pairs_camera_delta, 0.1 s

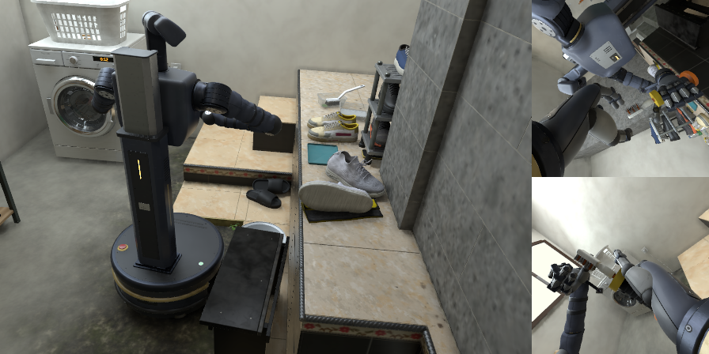R -424 -408 1958, -96 -27 10, 25 -60 76, 0, tips 66 96 78, 21 47 90, 5 41 84, -11 40 80, -29 45 72. L -437 -504 1918, 100 10 -1, 6 -50 86, 50, tips 15 -14 124, 23 -79 125, 6 -79 125, -10 -40 66, -22 -39 60. Base. Camera 1564, 6 -85 -53

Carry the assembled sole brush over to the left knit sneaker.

R: position x=+0 y=+0 z=+1 rotation rx=-0.1 ry=+0.0 rz=-0.1 thumb thumb_x=-2 thumb_y=-1 thumb_z=+3 index index_x=+0 index_y=-2 index_z=-4 middle middle_x=+0 middle_y=-1 middle_z=-7 ring ring_x=+0 ring_y=-1 ring_z=-5 little little_x=+0 little_y=+1 little_z=-1 | L: position x=+0 y=+0 z=+1 grip=-1 thumb thumb_x=+0 thumb_y=-1 thumb_z=+0 index index_x=+0 index_y=+0 index_z=+0 middle middle_x=+0 middle_y=+0 middle_z=+0 ring ring_x=+0 ring_y=+0 ring_z=+0 little little_x=+0 little_y=+0 little_z=+0 | base forward=+6 left=+0 turn_left=+0.6
